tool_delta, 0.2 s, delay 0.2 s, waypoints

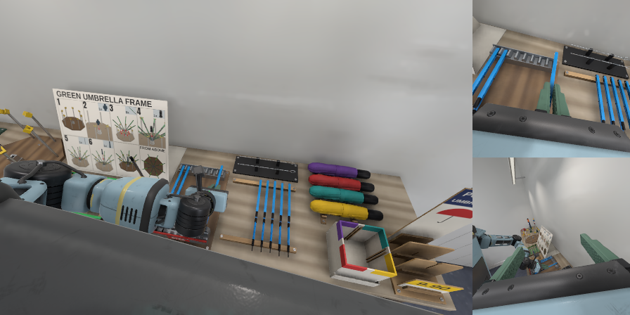R 326 99 246, -84 7 54, 54 -4 84, 110. L -68 562 351, 14 65 74, 98 0 -18, 7. Base. Head 14 49. Camera 638, 0 76 65, 100 0 0

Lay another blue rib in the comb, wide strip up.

R500500500499500500500 L498407499500498500493 B499501500 E497495
